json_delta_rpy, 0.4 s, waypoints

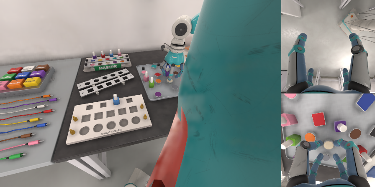R 215 -544 51, 1 1 -100, -97 -24 -1, 42, tips 0 -28 123, 28 0 123, 0 28 123, -27 0 124. L 349 442 527, 0 0 -100, 0 -100 0, 126, tips 0 73 123, 73 0 123, 0 -73 123, -73 0 123. Base. Head -60 45. Camera 117 -71 376, 35 -61 -71, -87 -50 0

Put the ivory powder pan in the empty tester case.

{"right": {"position": {"x": -3.6, "y": -0.5, "z": -7.6}, "rotation": {"roll": -0.1, "pitch": -0.1, "yaw": 0.1}, "thumb": {"thumb_x": 0.0, "thumb_y": 0.1, "thumb_z": -0.2}, "index": {"index_x": 0.1, "index_y": 0.0, "index_z": 0.0}, "middle": {"middle_x": 0.0, "middle_y": 0.2, "middle_z": -0.2}, "ring": {"ring_x": -0.1, "ring_y": 0.0, "ring_z": 0.0}}, "left": {"position": {"x": -0.2, "y": 0.1, "z": 0.1}}}
